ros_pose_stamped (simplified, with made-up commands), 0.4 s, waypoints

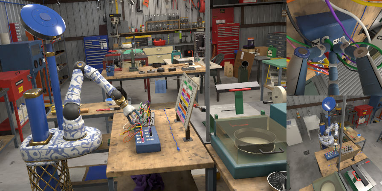R 494 43 1003, 58 -30 -76, 67 -35 65, 7, tips 0 -18 147, 9 1 143, -8 1 143. Base. Camera 471 -1662 1685, 3 96 -27, 100 -6 -7
pose: {position: {x: 0.4938, y: 0.0431, z: 1.0029}, orientation: {x: 0.801, y: 0.487, z: 0.180, w: 0.298}}
gripper: {position: 0.0071}
thumb: {thumb_x: 0.0000, thumb_y: -0.0176, thumb_z: 0.1467}
index: {index_x: 0.0091, index_y: 0.0006, index_z: 0.1430}
middle: {middle_x: -0.0079, middle_y: 0.0008, middle_z: 0.1426}
base: {forward: 0.0000, left: 0.0000, turn_left: 0.000}

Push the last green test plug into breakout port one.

pose: {position: {x: 0.4923, y: 0.0447, z: 0.9883}, orientation: {x: 0.801, y: 0.488, z: 0.179, w: 0.297}}
gripper: {position: 0.0079}
thumb: {thumb_x: 0.0000, thumb_y: -0.0165, thumb_z: 0.1463}
index: {index_x: -0.0087, index_y: -0.0032, index_z: 0.1321}
middle: {middle_x: 0.0090, middle_y: -0.0039, middle_z: 0.1319}
